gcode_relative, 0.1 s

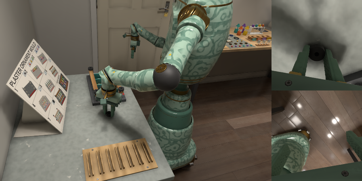R 356 -384 -9, 0 0 -100, 0 -100 0, 110. L 371 381 18, -1 0 -100, 97 -26 -1, 28. Base. Camera 201 1098 679, 6 -82 -58, -99 -13 8

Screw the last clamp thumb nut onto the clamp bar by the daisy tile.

T2 G91 G1 X-0.3 Y-0.7 Z1.6 A0.0 B0.0 C0.0 S0.3
